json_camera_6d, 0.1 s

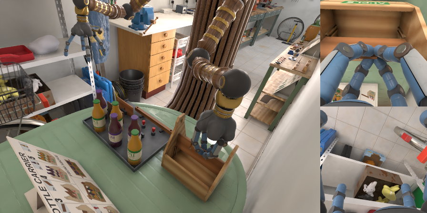R -457 -329 1089, -12 84 53, -88 15 -44, 195, tips 0 -110 179, 109 0 179, 0 109 179, -109 0 179. L 167 164 653, -14 81 58, 99 7 15, 7, tips 0 13 178, 12 1 177, -1 -13 178, -13 -1 178. Base. Camera 1384, 10 -79 -60
{"right": {"position": [-0.457, -0.329, 1.089], "rotation": [0.451, 0.520, -0.725, -0.884, 0.148, -0.444], "gripper": 0.195, "thumb": [0.000, -0.110, 0.179], "index": [0.109, 0.000, 0.179], "middle": [0.000, 0.109, 0.179], "ring": [-0.109, 0.000, 0.179]}, "left": {"position": [0.167, 0.164, 0.653], "rotation": [-0.080, -0.588, 0.805, 0.987, 0.068, 0.148], "gripper": 0.007, "thumb": [0.000, 0.013, 0.178], "index": [0.012, 0.001, 0.177], "middle": [-0.001, -0.013, 0.178], "ring": [-0.013, -0.001, 0.178]}, "base": [0.000, 0.000, 0.000]}

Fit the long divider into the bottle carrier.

{"right": {"position": [-0.457, -0.329, 1.090], "rotation": [0.451, 0.520, -0.725, -0.884, 0.147, -0.444], "gripper": 0.195, "thumb": [0.000, -0.110, 0.179], "index": [0.109, 0.000, 0.179], "middle": [0.000, 0.109, 0.179], "ring": [-0.109, 0.000, 0.179]}, "left": {"position": [0.166, 0.173, 0.659], "rotation": [-0.082, -0.587, 0.805, 0.986, 0.069, 0.151], "gripper": 0.000, "thumb": [-0.002, 0.001, 0.171], "index": [0.000, -0.009, 0.170], "middle": [0.007, 0.002, 0.169], "ring": [0.003, 0.010, 0.167]}, "base": [0.000, 0.000, 0.000]}
